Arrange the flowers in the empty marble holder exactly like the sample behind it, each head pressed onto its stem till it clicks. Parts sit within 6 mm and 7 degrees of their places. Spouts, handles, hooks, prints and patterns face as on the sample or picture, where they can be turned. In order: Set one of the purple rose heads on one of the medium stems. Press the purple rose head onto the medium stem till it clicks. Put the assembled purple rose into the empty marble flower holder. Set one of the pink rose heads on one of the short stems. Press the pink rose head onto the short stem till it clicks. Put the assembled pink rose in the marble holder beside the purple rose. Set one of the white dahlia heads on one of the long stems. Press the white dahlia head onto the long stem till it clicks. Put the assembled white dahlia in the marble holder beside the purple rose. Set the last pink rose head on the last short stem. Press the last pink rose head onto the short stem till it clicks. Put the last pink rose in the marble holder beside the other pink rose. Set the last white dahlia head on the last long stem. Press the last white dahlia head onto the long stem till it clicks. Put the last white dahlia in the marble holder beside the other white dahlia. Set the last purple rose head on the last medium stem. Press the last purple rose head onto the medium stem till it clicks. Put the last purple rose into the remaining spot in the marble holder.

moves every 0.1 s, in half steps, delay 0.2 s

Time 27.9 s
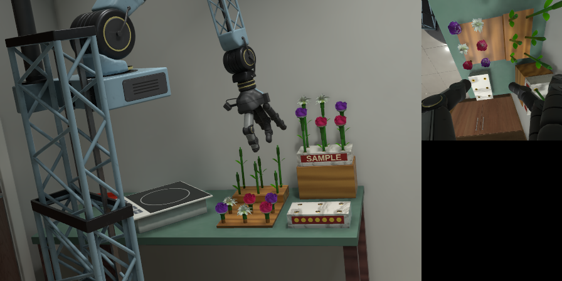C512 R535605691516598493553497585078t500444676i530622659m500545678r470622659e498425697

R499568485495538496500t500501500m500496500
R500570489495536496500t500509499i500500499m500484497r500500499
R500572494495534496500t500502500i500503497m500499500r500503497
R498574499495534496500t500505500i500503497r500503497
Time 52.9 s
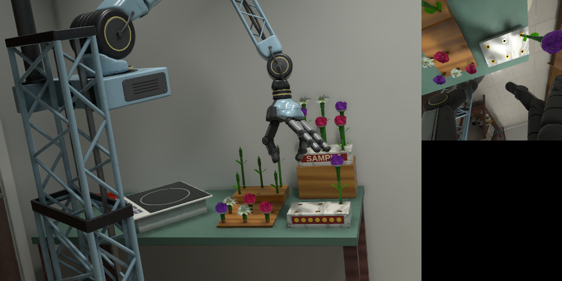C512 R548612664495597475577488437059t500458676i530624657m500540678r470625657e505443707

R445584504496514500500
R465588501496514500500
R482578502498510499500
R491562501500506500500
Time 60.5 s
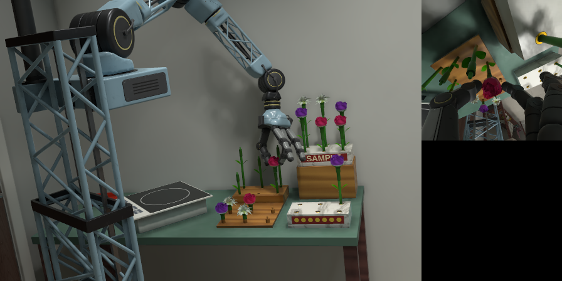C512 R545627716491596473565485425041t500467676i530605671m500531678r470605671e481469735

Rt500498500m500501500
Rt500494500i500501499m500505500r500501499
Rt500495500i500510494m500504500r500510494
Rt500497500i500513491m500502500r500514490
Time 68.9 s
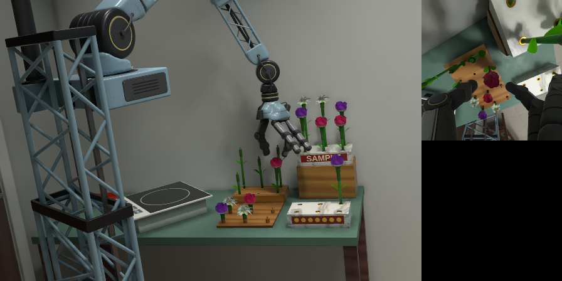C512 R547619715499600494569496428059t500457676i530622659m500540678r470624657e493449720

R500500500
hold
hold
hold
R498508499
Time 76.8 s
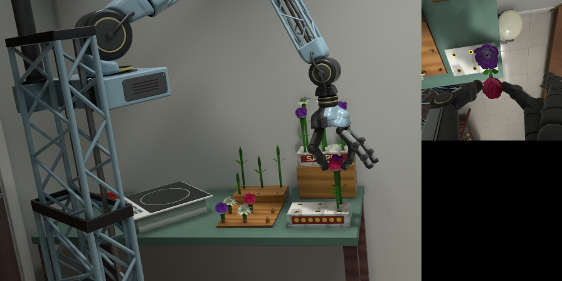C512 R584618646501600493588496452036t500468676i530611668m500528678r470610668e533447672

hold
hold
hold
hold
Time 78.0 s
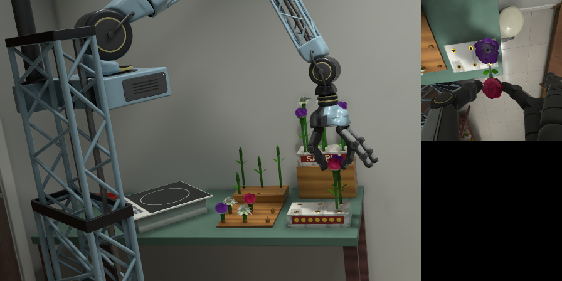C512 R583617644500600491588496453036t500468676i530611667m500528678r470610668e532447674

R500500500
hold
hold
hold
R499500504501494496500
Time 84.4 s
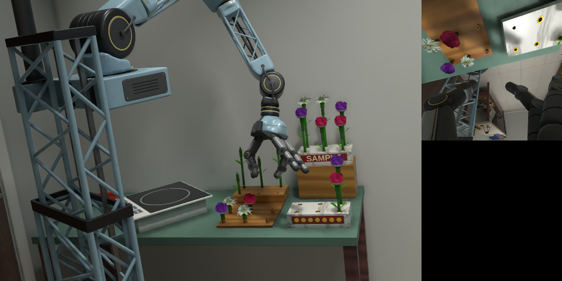C512 R531623665479591464580495440059t500457676i530622659m500540678r470623659e499459721

R433558523489508511500e475566535
R453558516493506508500e489564523
R476552508496504505500e499554514
R490540505499504504500
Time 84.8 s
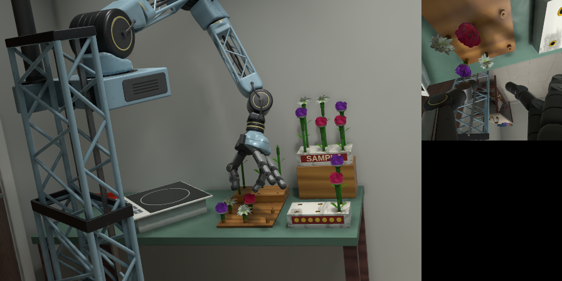C512 R515634670470586459576495435059t500457676i530622659m500540678r470623659e490472731

R497526501
R502512501
R501504498
hold
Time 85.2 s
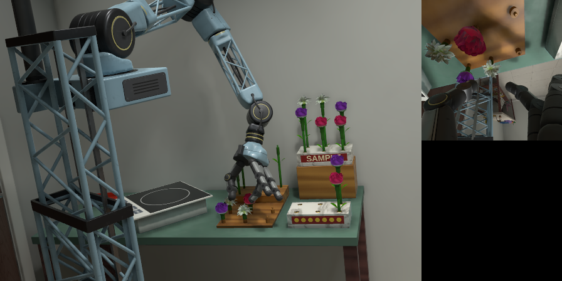C512 R513642671467585458575496434059t500457676i530622659m500540678r470623659e491482733

hold
hold
R501510503
R502520505
R502532505
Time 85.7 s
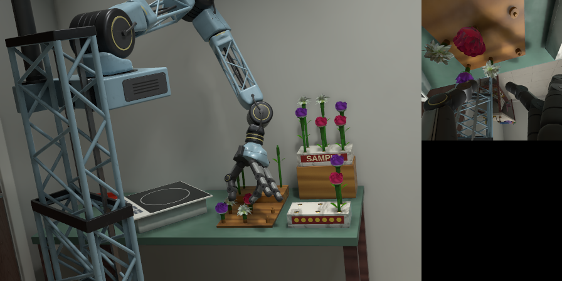C512 R513642671467585458575496434059t500457676i530622659m500540678r470623659e491482733

R502538505501500498500
R500536500
R500526500t500502500i500502498m500498500r500502498
R500516500t500505500m500495500
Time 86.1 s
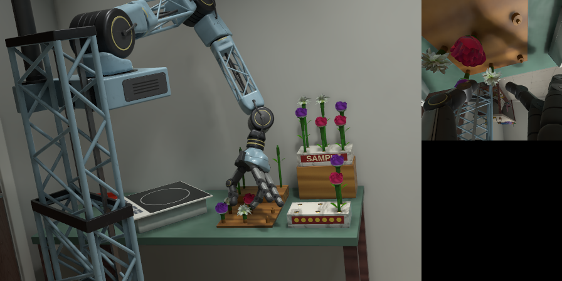C512 R513648672468585458575496434059t500457676i530622659m500540678r470623659e492488733

R500510500
Rt500505500i500503497m500495500
Rt500505500m500495500
Rt500505500m500495500
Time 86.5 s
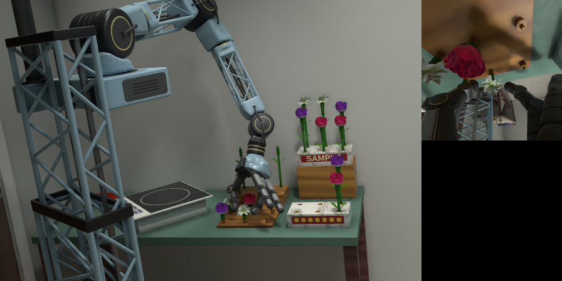C512 R513652672468585458575496434053t500460676i530621660m500537678r470622659e493491733

Rt500505500m500495500
Rt500505500m500495500
Rt500501500m500497499
Rt500503499i500501499m500493498r500499500
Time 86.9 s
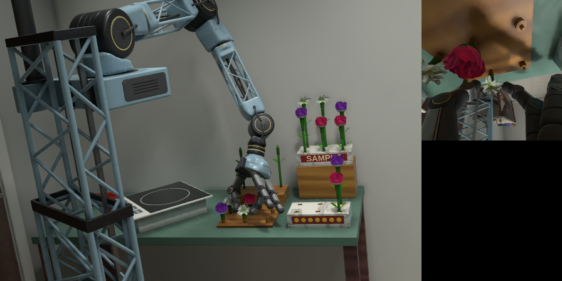C512 R513652672468585458575496434044t500465676i530621660m500532678r470622659e493491733

Ri500498502r500497503
Rt500505499i500496503r500495504
Ri500496503r500497502
Ri500496503m500494499r500497502
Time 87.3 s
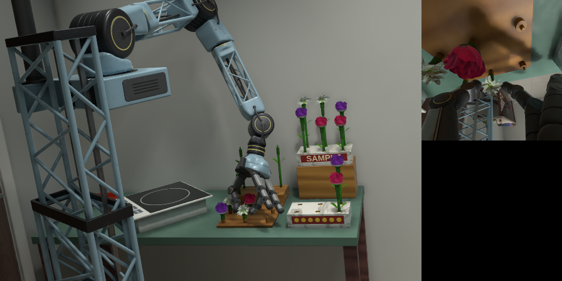C512 R513652672468585458575496434041t500466676i530620662m500531678r470619662e493491733

Ri500495504r500495503
R500498500i500495504r500494504
R500486500i500497502r500494504
R500472500500496500500i500500499r500494504
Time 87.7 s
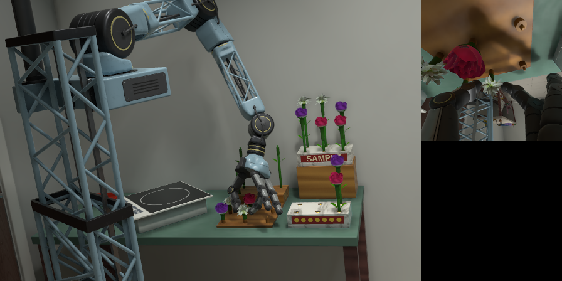C512 R513652672468585458575496434040t500467676i530615665m500530678r470614665e493491733

R499460502500486500500
R500452504500476500500
R505450510500466500500
R506454513499462502500
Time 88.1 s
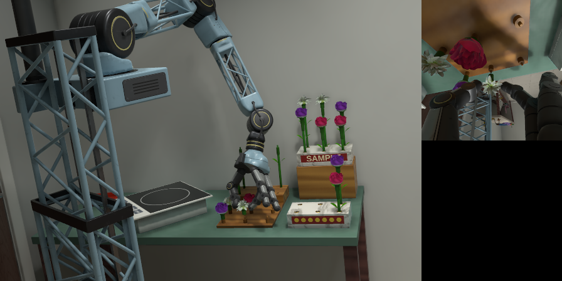C512 R513647672470585457577496437039t500467676i530608670m500530678r470608670e491486734

R507458516497460501500
R510462519498460499500
R509466521498460499500
R511468521500460500500e434478520
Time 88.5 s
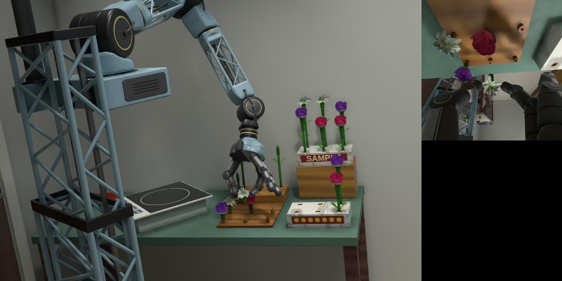C512 R515638675481585451591496459039t500467676i530608670m500529678r470607670e480478738

R512472524500460500500e438480517
R510474523498460499500
R512476524498460499500t500504499m500494499r500499501
R514476525500460500500
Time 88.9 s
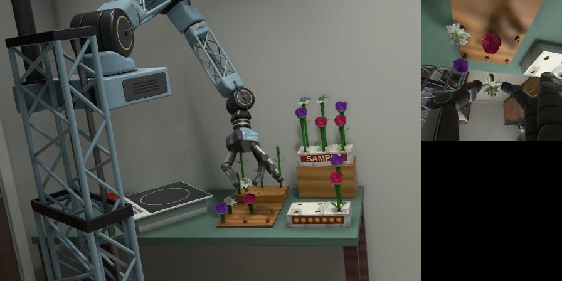C512 R517631679496585448599496487038t500468676i530608670m500529678r470607670e468472741

R515478523500460500500
R514480525498460499500r500500499
R511482526498460499500
R512484524500462500500
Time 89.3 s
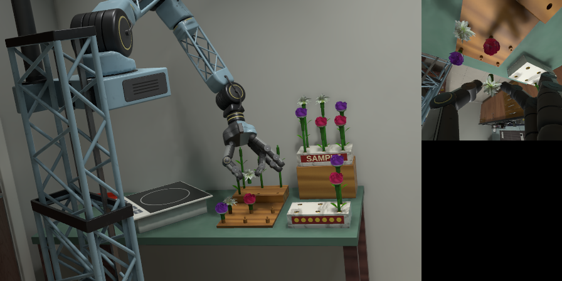C512 R521626684512585449599496516037t500468676i530608670m500529678r470606671e458468743

R515484523501462498500t500504499r500499500
R517486524501460498500
R513486527500460500500
R513486527500460500500
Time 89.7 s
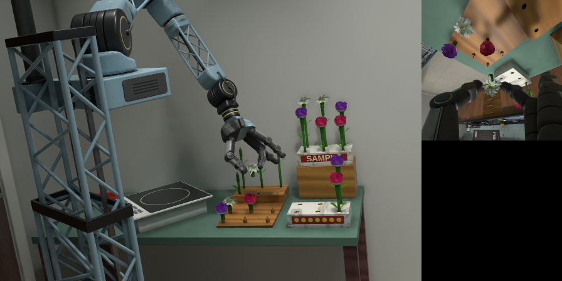C512 R524622690526585454590496543037t500468676i530608670m500528678r470606670e450465743

R515486523500460500500
R514486520500460500500
R514486525500460500500
R514486525501460498500
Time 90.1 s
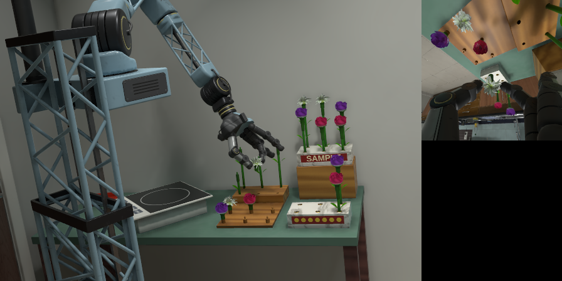C512 R527619695538585463574496567037t500468675i530608670m500528678r470604671e445462743

R517484524501460498500
R515484523500462500500
R517486524500462500500
R517486524500460500500
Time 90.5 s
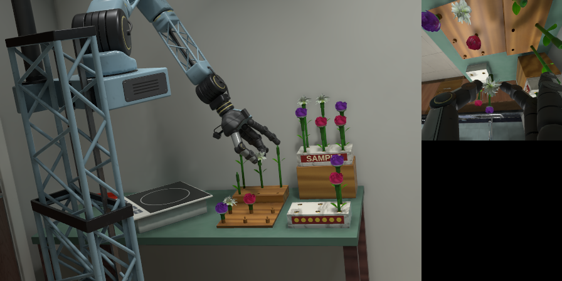C512 R530616701548584475551496586036t500468675i530608670m500528678r470604671e442460743

R517486524500460500500
R515486523500460500500
R517486524501460498500
R518484524501460498500
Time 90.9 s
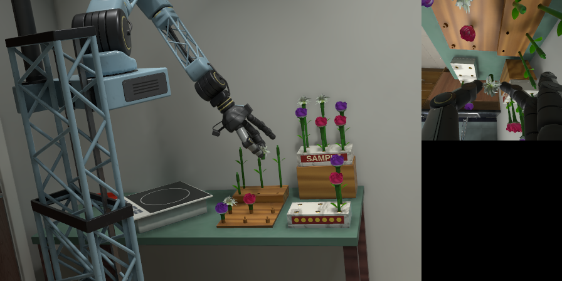C512 R534613706552584489525497597036t500468675i530608670m500528678r470604671e442457742

R518484524500462500500
R518484524502462501500
R520486525502460501500
R520484525500460500500
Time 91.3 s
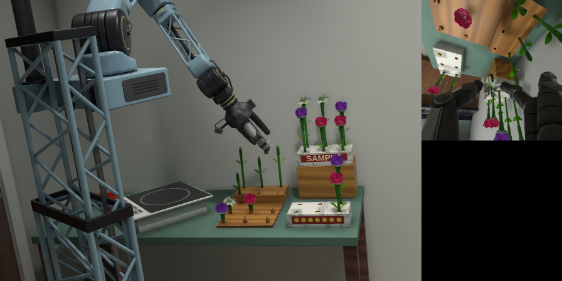C512 R537610712554584504496497600036t500469675i530608670m500528678r470604671e444456741

R520484527500460500500
R521486530502460501500
R523486530502462501500
R524484531500462500500
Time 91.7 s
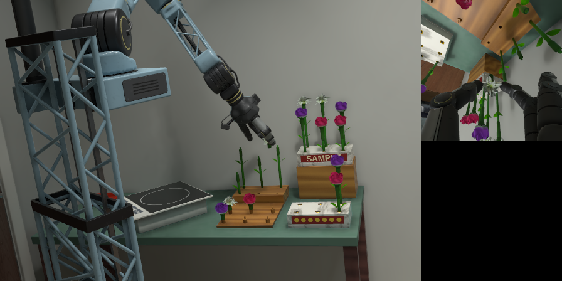C512 R541607718550584519468498595036t500469675i530608670m500528678r470604671e450454739

R524486533500460500500
R523490535502460501500
R526498534502464501500e539510494
R523506528502468501500
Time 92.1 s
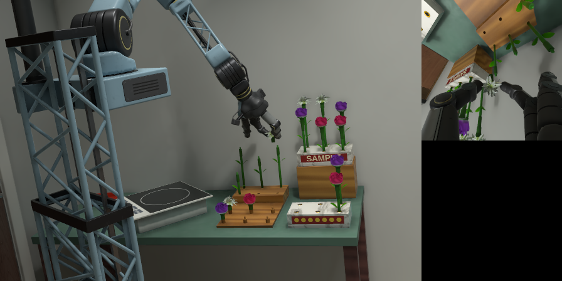C512 R546604725543585532442498582036t500469675i530608670m500528678r470604671e458452737

R512512518500478500500
R504514506
R501510498
R499504497502500501500m500493498r500501500
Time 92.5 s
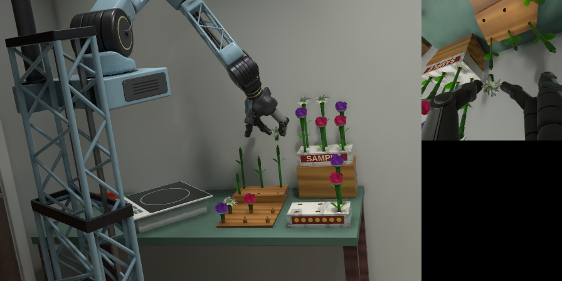C512 R550604731534585541426498567037t500469675i530608670m500529678r470604671e464455736

hold
hold
hold
R495502496
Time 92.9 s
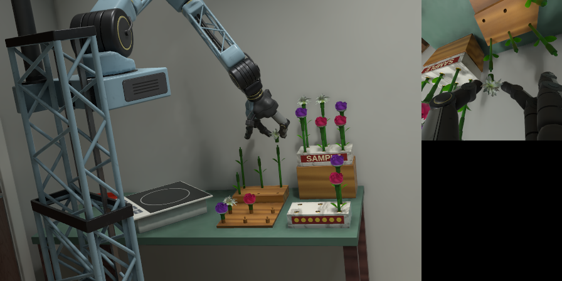C512 R550606731533584542425497566039t500468676i530608670m500530678r470605671e465456736

R491506490500502500500
R494510493
R501510503
R506508507
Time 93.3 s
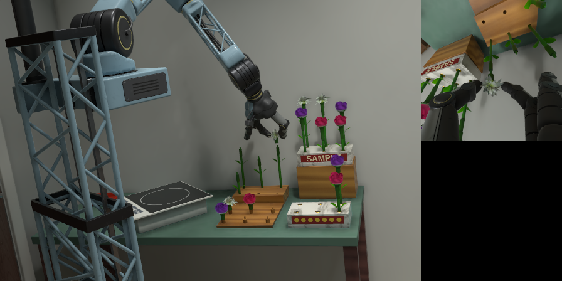C512 R549606730534584542425497566040t500467676i530608670m500531678r470605671e465457737

R507508505
R503506503
R503506503
R501506503
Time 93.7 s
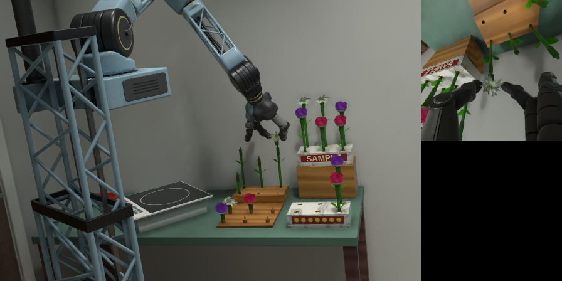C512 R550608730534584542425497567041t500467676i530608670m500531678r470605671e466458737

R498508499
hold
R499502497
hold
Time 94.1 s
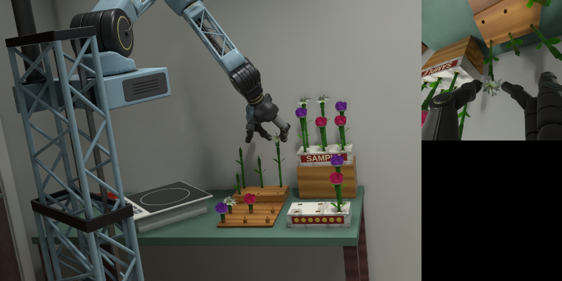C512 R550610731534585541425497567041t500467676i530608670m500531678r470605671e466460738

hold
hold
hold
R497500497t500510498i500507495m500484495r500501499
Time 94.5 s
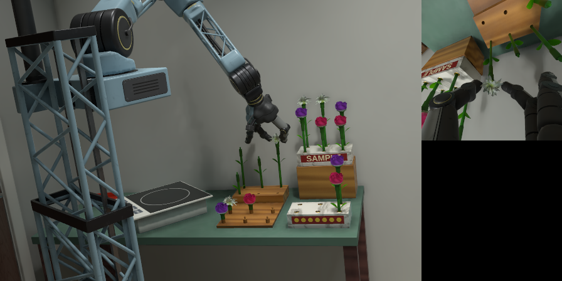C512 R550610730534584542425497567041t500467676i530608670m500531678r470605671e466460738

R493500495t500516496i500506496m500474491r500499500
R493500495t500521494i500504498m500468488r500496502
Rt500516496i500501500m500476492
R499500497t500505499i500498501m500492498r500500501
Rt500499500m500501500r500503499
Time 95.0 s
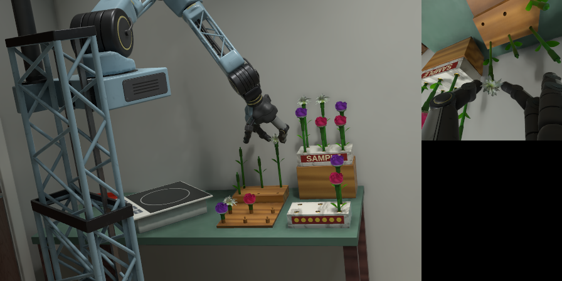C512 R549610730534584542425497567039t500468676i530612668m500530678r470604671e466460738

Rt500498500i500498501
Ri500502499m500501500r500501499
Rt500498500
Rt500497500m500503500
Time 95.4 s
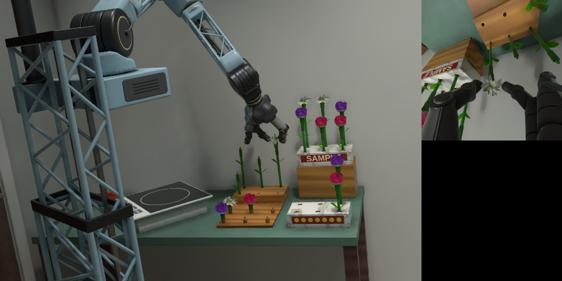C512 R549610730534584542425497567042t500466676i530605672m500532678r470605671e466460738

Rt500494500i500508494m500505500r500507496
Rt500496500m500504500r500513492
Rt500498500i500513490r500514490
Ri500513490r500511491
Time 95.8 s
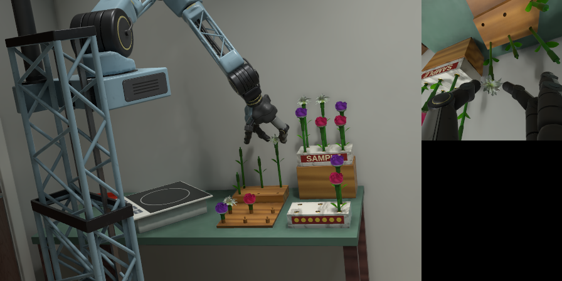C512 R549610730534584542425497567048t500463676i530608670m500534678r470606670e466460738

Ri500510492
R500498500r500503497
R500490500i500505495
R500480500t500502500i500505495m500497500r500508493
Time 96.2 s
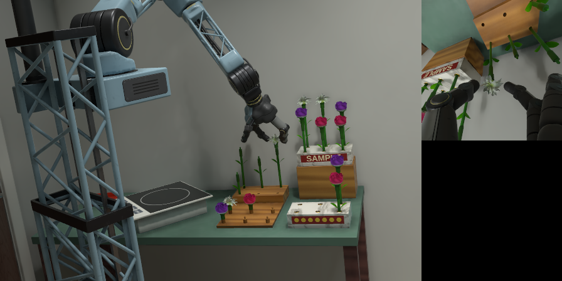C512 R549610730534584542425497567052t500461676i530619662m500537678r470617664e466460738

R500470500t500505500m500494500
R501464498t500509500m500491500
R503470499t500511500m500489500
R502480501t500512500m500488500e493482495
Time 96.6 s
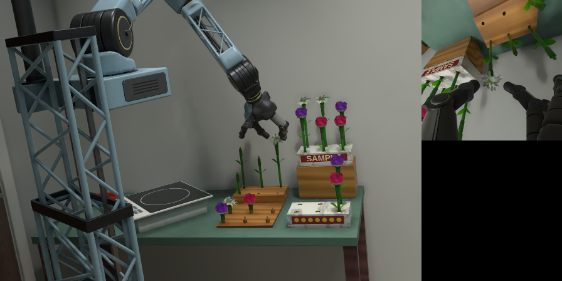C512 R549607730534584542426497567049t500463676i530624657m500535678r470619662e465456737

R501490503496500505500t500512500m500488500e501482492
R501496503492498510500t500512500m500488500
R502498501489498513500t500505500m500494500
R503498499489500513500t500505500m500495499
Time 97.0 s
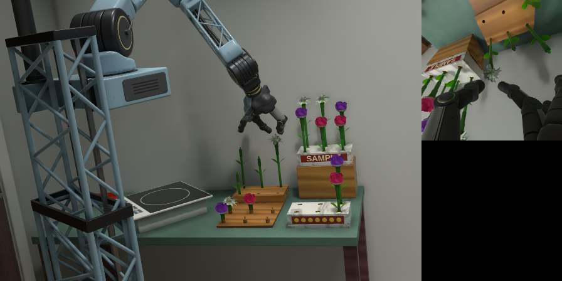C512 R549602730533585541425497567023t500475676i530624657m500522679r470621660e464451735

Rt500502499i500500501m500496498
Rt500506498i500498503m500489496r500501499
R500500500499500502500t500503500i500500501m500499500r500503497
Rt500503499i500498502m500497499r500502498
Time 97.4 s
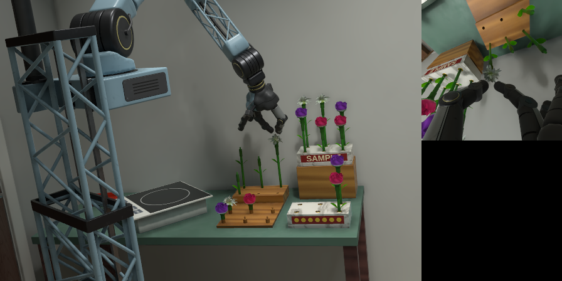C512 R549602730526590535426496567009t500482676i530625656m500514678r470621660e468446731

Rt500499501i500501499m500505502r500504496
R500500500t500500501r500505496
R501504503
R502508501
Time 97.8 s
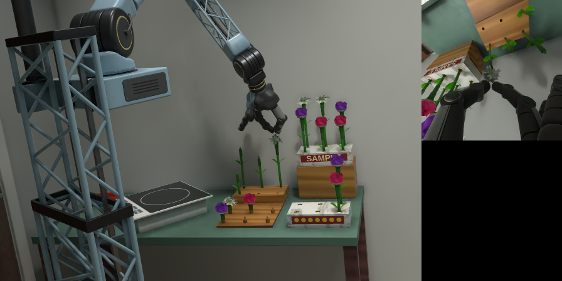C512 R549602730525590535426495567002t500485675i530624658m500510677r470620661e469446730

R502510501
R502510501
R500508500
R501508498
